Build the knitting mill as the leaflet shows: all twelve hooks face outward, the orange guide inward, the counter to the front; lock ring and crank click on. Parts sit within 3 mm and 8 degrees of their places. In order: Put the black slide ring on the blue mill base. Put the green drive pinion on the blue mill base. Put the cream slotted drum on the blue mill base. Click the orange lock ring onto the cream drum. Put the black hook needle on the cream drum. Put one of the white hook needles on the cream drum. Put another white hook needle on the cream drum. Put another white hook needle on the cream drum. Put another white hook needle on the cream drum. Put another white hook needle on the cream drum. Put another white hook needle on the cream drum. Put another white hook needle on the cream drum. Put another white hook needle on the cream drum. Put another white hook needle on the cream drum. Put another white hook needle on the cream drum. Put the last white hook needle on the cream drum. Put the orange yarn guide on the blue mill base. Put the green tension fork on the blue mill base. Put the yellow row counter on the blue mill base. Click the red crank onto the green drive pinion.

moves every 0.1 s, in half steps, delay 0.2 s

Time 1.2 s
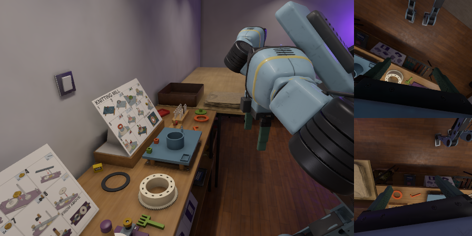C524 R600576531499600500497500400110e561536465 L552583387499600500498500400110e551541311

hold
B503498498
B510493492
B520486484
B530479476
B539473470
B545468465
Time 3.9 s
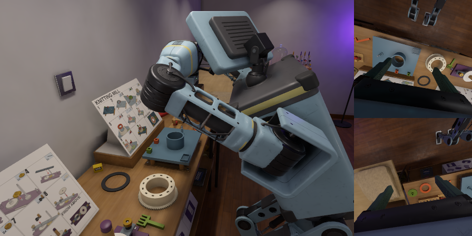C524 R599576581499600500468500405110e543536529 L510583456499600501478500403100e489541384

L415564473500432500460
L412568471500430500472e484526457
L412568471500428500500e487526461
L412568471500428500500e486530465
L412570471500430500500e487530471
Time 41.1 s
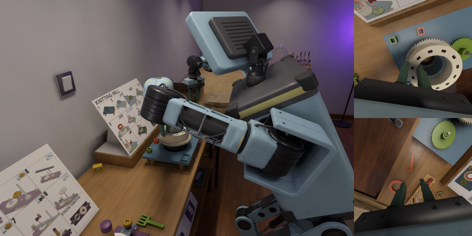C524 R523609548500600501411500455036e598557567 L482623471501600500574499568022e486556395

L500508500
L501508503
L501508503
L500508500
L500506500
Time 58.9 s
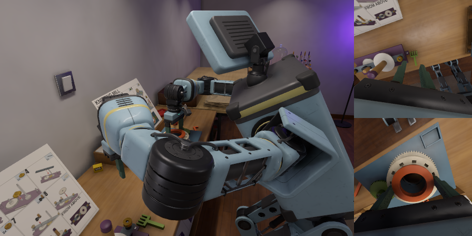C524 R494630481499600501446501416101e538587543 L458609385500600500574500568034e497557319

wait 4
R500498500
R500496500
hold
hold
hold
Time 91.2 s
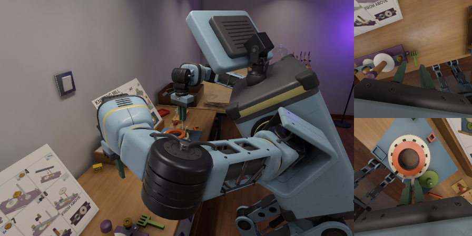C524 R504614491501600500433501574008e549571552 L458609385500600500574500568034e497557319

R500510500
R500512500
R500512500
R500510500
R500510500
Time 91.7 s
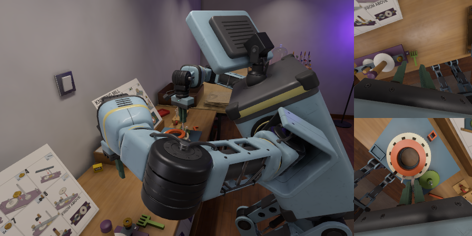C524 R505617491501600500433501574008e549573553 L458609385500600500574500568034e497557319

R502512501
R500512500e500500500
R500512500e500500500
R500510500e500502500
R500510500e500504500
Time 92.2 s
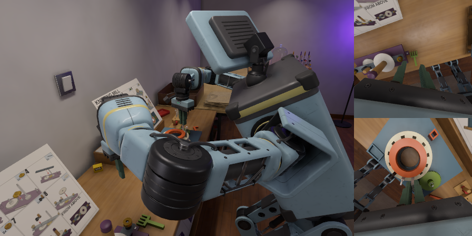C524 R505620491501600499433501574008e549574553 L458609385500600500574500568034e497557319

R500512500e500502500
R500512500e500502500
R500510500e498508499
R500510500e498510499
R500512500e500504500
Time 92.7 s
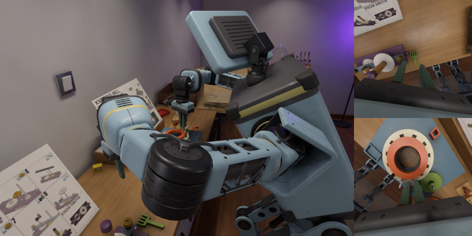C524 R505623491501600500433501574008e549575553 L458609385500600500574500568034e497557319

R500510500e500504500
R502510501e500506500
hold
hold
hold
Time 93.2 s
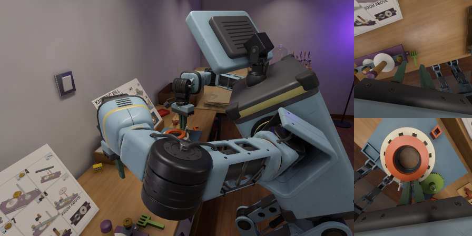C524 R505626491501600500433501574008e549576553 L458609385500600500574500568034e497558319

R500504500499500497510
hold
R500502500500500500500
hold
R502484501
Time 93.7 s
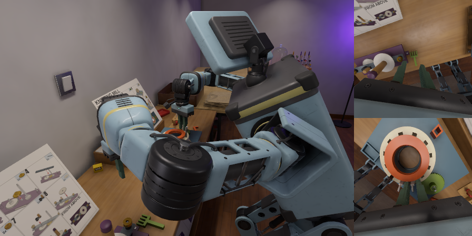C524 R505626491502600499433502574018e549577553 L458609385500600500574500568034e497558319

R500456500
R499442521500506500500
R499446558500518500500
R498470593500530500500
R500500610501536498500e568500542
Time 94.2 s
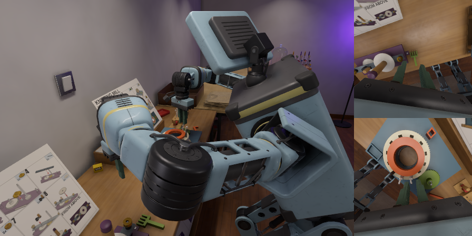C524 R505617494502600499435502576018e550573554 L458609385500600500574500568034e497558319

R498520617503538499500
R499528619502540501500
R500532618500540500500
R500532618501538498500
R500530618503538499500
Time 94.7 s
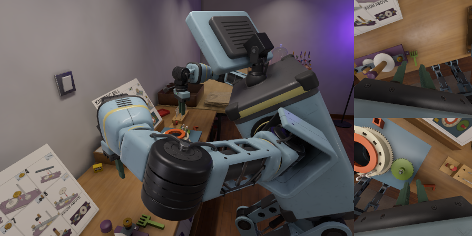C524 R505619525501600499465501594018e568574564 L458609385500600500574500568034e497558319

R500530618503540499500e539510513
R497530618502540501500e534504509
R497530618502538501500
R499530615502538501500
R501530609502536501500
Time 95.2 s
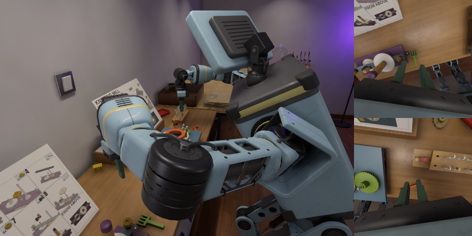C524 R505628557502600499502501600018e579578568 L458609385500600500574500568034e497557319

R499524596502530501500
R498520574502524501500
R498512546502516501500
R498504518
R498500503
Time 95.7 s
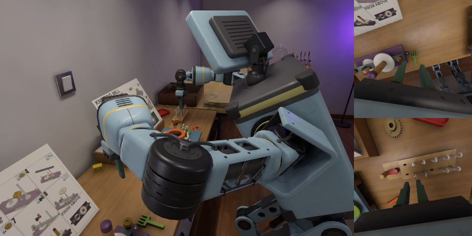C524 R506634582501600499530500596018e581581568 L458609385500600500574500568034e497557319

hold
hold
R497514501
R497528501501500498500
R499538502
R499538502
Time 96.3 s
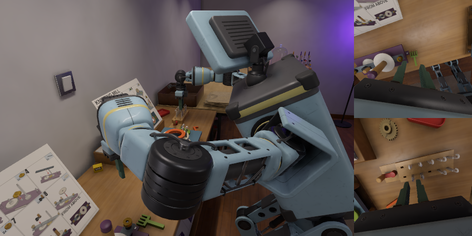C524 R505637583502600500531500595018e580581568 L458609385500600500574500568034e497557319

R500534500
R498526499
hold
R500504500
hold
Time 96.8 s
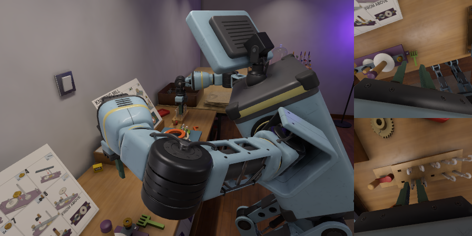C524 R505645583502600500531499595018e579584568 L458609385500600500574500568034e497557319

hold
R500500500500502500494
hold
R500500500500500500495
R500500500500498500496
R500500500500500500497
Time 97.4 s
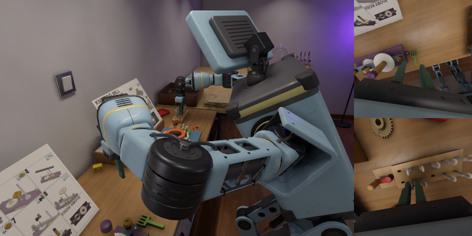C524 R505645583502600500532499595009e579585568 L458609385500600500574500568034e497557319

hold
R500486500
R500462500
R498440487502506501500e503474502
R499432464500516500500
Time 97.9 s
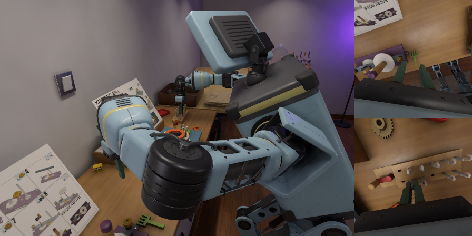C524 R505643583502600500531499595008e579584568 L458609385500600500574500568034e497557319

R495436436500530500500
R493454413500544500500
R492468399500552500500
R491472393497554501500
R493472390497554501500e478486493
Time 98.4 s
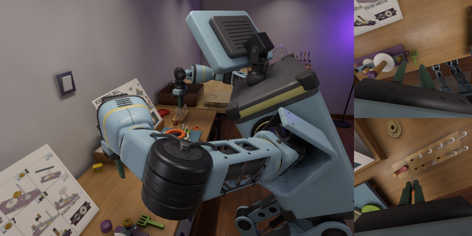C524 R504628568502600501555498583008e580579568 L458609385500600500574500568034e497557319

R492472391498554499500e469482490
R492472391498554499500
R491474393500554500500
R494472393500554500500
R494474393498554499500
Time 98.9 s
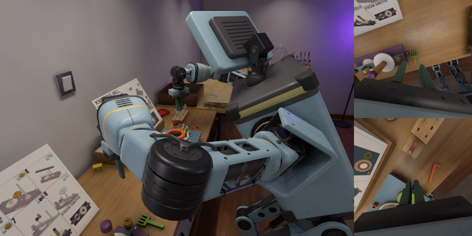C524 R501620539501600501589498546008e573576566 L458609385500600500574500568034e497558319

R492472391497554501500e444476472
R491472393498554499500
R492476396498552499500
R493482401498550499500
R495494417500542500500
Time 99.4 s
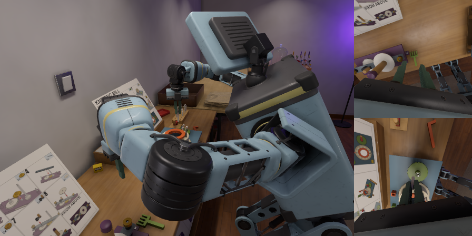C524 R499613510502600501600498498008e558570559 L458609385500600500574500568034e497558319

R497510441500530500500
R498518466497518501500
R498512487497508501500
R501502498
hold
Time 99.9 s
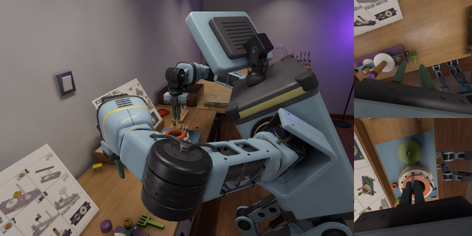C524 R497614493501600501595499470008e547568550 L458609385500600500574500568034e497558319

hold
R501502503
R503502507
R504502509
R504502509
R503506507
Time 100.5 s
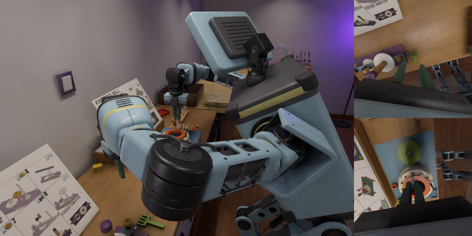C524 R498614494501600501595499469008e547569551 L458609385500600500574500568034e497558319

R502508504
R502510501
R502512501
R500512500
R499510502
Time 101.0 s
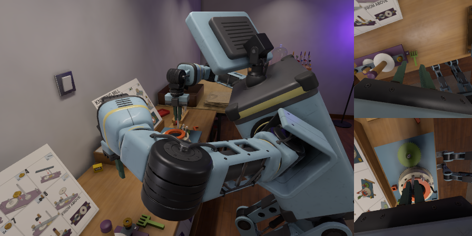C524 R499615495501600500595499469008e549570552 L458609385500600500574500568034e497558319

R500510500
R500510500
R500510500
R500512500
R500512500
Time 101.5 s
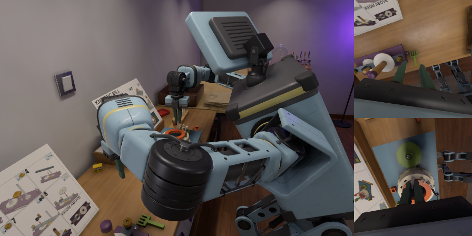C524 R499618495501600501595499469008e549571552 L458609385500600500574500568034e497558319

R500510500
R500510500
R500510500
R500510500
R500510500
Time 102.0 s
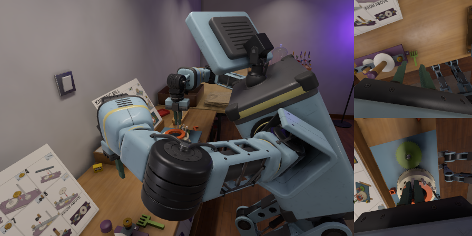C524 R499621495501600501595499469008e549573553 L458609385500600500574500568034e497558319

R500512500
R502512501
R502510501
R500510500
R500510500e502496501
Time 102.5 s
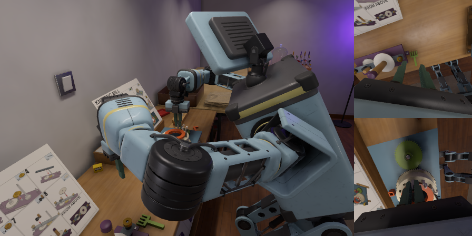C524 R499624495501600501595499469008e549574553 L458609385500600500574500568034e497558319

hold
hold
hold
hold
R500500500500498500510
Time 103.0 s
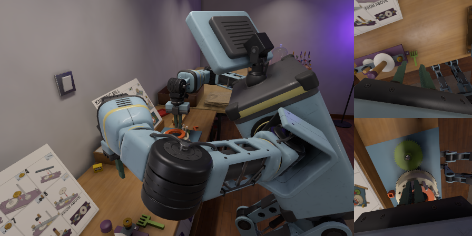C524 R499626495501600500595499469008e549574553 L458609385500600500574500568034e497557319

hold
hold
hold
R500484500
R500456500
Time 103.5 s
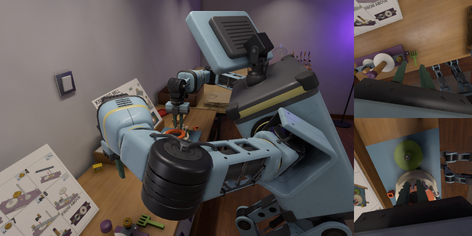C524 R499626495501600500595499470018e549574553 L458609385500600500574500568034e497558319

R499440521500490500500
R498444556500474500500
R495468587500458500500
R494498607500448500500
R495522617502442501500
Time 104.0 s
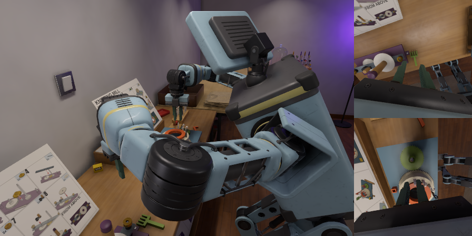C524 R499616501501600500598499479018e552570555 L458609385500600500574500568034e497557319

R495530617502442501500
R495532617502442501500e546514524
R495532617502440501500
R495530617502440501500
R495532617503442499500
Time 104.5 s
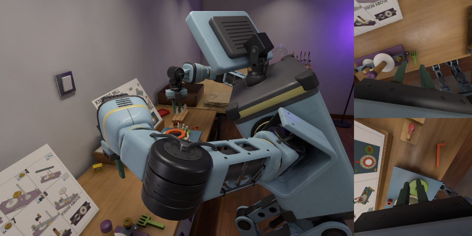C524 R498620531501600500595499530018e566575563 L458609385500600500574500568034e497557319

R495532617503442499500
R495532617500440500500
R495532614500442500500
R495530610502446501500
R496526594502452501500
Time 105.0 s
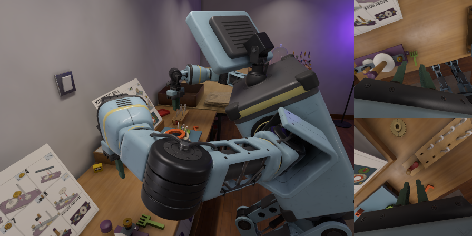C524 R497628563502600500565499576018e573579566 L458609385500600500574500568034e497557319

R495520572502462501500
R495512546502474501500
R497506520
hold
hold
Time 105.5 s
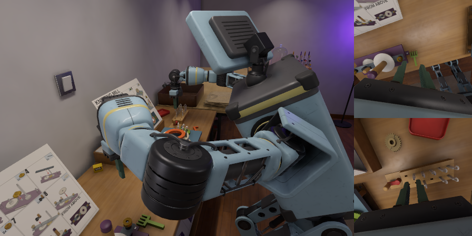C524 R497635585502600500532500595018e570581565 L458609385500600500574500568034e497557319

hold
R500512500e497496501
R501528498
R498536499
R500538500
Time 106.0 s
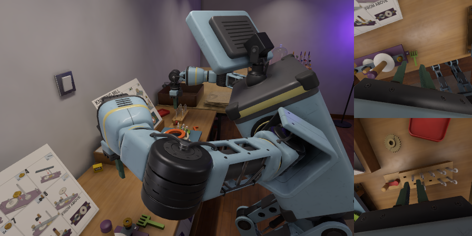C524 R497636586502600500531499595018e570581565 L458609385500600500574500568034e497557319

R500532500
R500526500
R500514500
hold
hold
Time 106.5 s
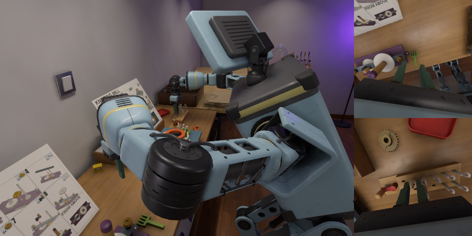C524 R497645586502600500531499595018e570584565 L458609385500600500574500568034e497557319

R500500500500500500494
hold
R500500500500500500494
R500500500500500500496
hold
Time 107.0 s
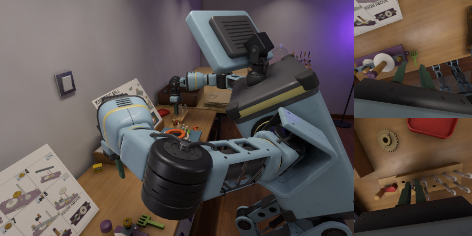C524 R497645586502600500531499595011e570584565 L458609385500600500574500568034e497557319

R500500500500500500497
hold
hold
R500496500
R500474500
R500448496500502500500
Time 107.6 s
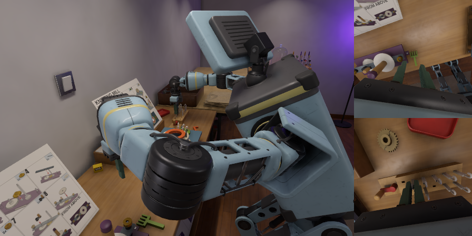C524 R497645586502600500531499595008e570584565 L458609385500600500574500568034e497557319

R499432476500508500500
R497432448500516500500
R498446421500526500500
R496462401500532500500
R497470392500534500500
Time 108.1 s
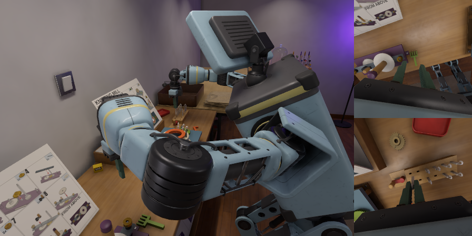C524 R496631578501600501539499592008e571580565 L458609385500600500574500568034e497557319

R494470388498536499500e487484494
R496472389498536499500e478482491
R496474389498536499500e474486489
R494474388498536499500e467484484
R496472389500536500500e462484481
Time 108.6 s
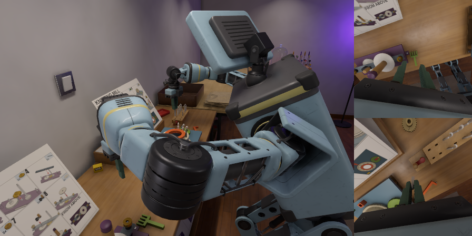C524 R495622549501600501567498575008e569576565 L458609385500600500574500568034e497557319

R496472389500536500500
R496474389498536499500
R495472391498536499500
R497472392500536500500
R496478396500534500500
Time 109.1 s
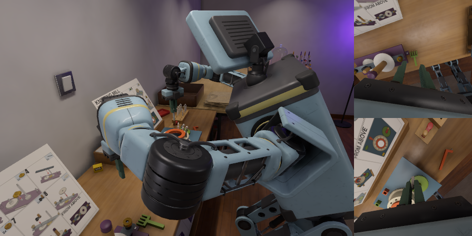C524 R493615519501600502588498548008e558572559 L458609385500600500574500568034e497557319

R496486404497530501500e453480459 Le500502500
R496502427497524501500
R499516452500516500500
R498516477500508500500
R500506493
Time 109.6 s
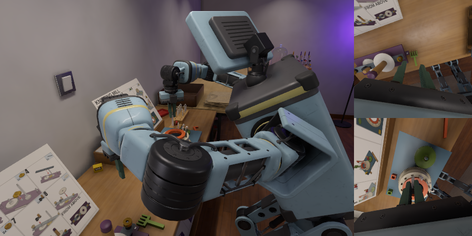C524 R492612495501600502597498523008e545568549 L458609385500600500574500568034e497557319

hold
hold
R499500502
R500502504
R497504508
R499506509
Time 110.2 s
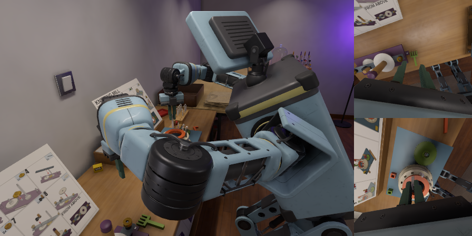C524 R492613493501600502598498521008e544568548 L458609385500600500574500568034e497557319

R499508509498498499500
R500508504
R499508502500500500500
R500510500
R500512500
